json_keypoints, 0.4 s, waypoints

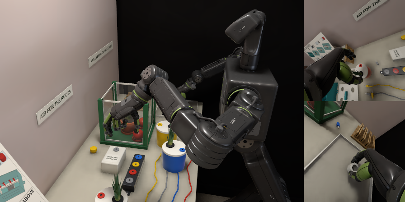R 324 -502 42, 1 -1 -100, 100 1 1, 30, tips 15 27 124, 24 69 125, 6 76 125, -10 40 62, -21 39 56. L 435 305 328, -1 1 -100, -94 -34 1, 73, tips 15 -3 124, 24 -91 125, 6 -91 125, -10 -40 66, -22 -40 59. Base. Camera 194 1058 835, 17 -88 -44, -98 -20 2
{"right": {"points": [323.4, -501.2, 162.0, 299.1, -502.4, 41.8, 349.3, -501.7, 42.2], "thumb": [15.3, 27.3, 124.3], "index": [23.5, 69.4, 125.2], "middle": [6.2, 75.7, 124.9], "ring": [-9.9, 40.3, 61.7], "little": [-20.7, 39.3, 56.1]}, "left": {"points": [437.2, 304.2, 448.4, 391.9, 289.1, 328.9, 479.0, 320.5, 327.9], "thumb": [15.2, -3.1, 124.2], "index": [23.7, -90.6, 125.3], "middle": [6.1, -90.7, 125.3], "ring": [-10.0, -40.2, 66.3], "little": [-21.7, -39.6, 59.1]}, "base": [0.0, 0.0, 0.000]}

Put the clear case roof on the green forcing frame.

{"right": {"points": [324.1, -502.2, 183.9, 307.4, -503.4, 63.7, 342.6, -502.9, 64.0], "thumb": [16.2, 37.3, 121.3], "index": [23.0, 63.1, 124.2], "middle": [6.3, 69.6, 124.0], "ring": [-9.8, 41.3, 57.3], "little": [-20.7, 39.8, 53.1]}, "left": {"points": [437.1, 304.4, 448.4, 391.7, 289.1, 329.0, 479.0, 320.6, 327.9], "thumb": [15.2, -3.2, 124.2], "index": [23.6, -90.7, 125.3], "middle": [6.1, -90.8, 125.3], "ring": [-10.0, -40.2, 65.6], "little": [-21.6, -39.7, 58.9]}, "base": [0.1, 0.0, -0.001]}
